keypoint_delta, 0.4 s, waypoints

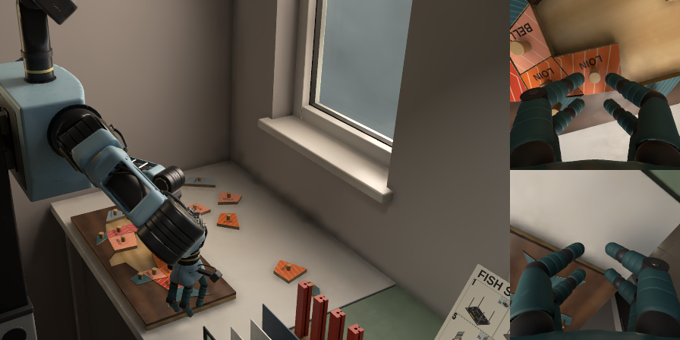R -133 975 1224, 0 100 0, -46 0 -89, 23, tips 19 -19 131, 19 20 131, -19 20 131, -19 -20 131. L -208 1003 1502, 0 100 0, -18 0 98, 23, tips 19 19 131, 19 -20 131, -19 -21 131, -19 19 131. Base. Camera 1872, 1 44 90, 100 -3 0

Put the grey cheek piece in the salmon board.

R500500500498500496502500504t500499500i500501500m500501500r500499500 L499479539494499493510499508t500500500i500500500m500501500r500500500 B500500500
